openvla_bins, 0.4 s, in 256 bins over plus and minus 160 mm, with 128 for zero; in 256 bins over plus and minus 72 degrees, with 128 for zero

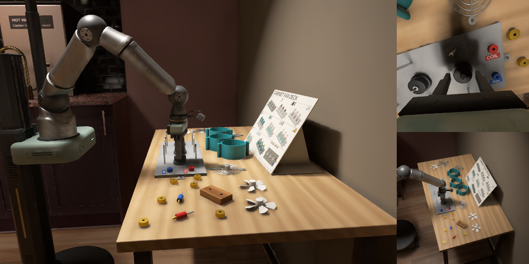R -71 83 1066, 3 97 23, -12 23 -97, 59. Camera 374, -2 -97 -23

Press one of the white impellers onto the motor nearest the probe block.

154 103 83 123 136 120 137
